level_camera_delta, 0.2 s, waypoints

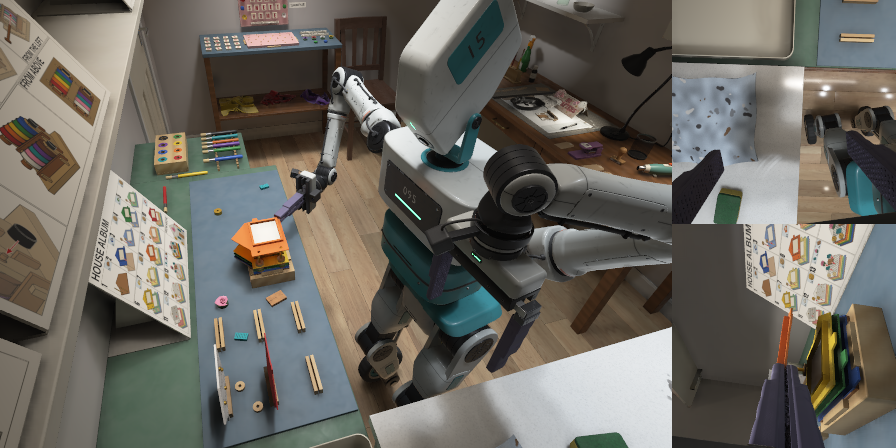R -145 787 938, -51 0 -86, 0 100 0, 1. L 203 509 367, 0 100 0, -45 0 89, 128. Base. Camera 912, 2 65 76, 100 -3 0

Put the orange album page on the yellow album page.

R500505500500500500499 B500500500
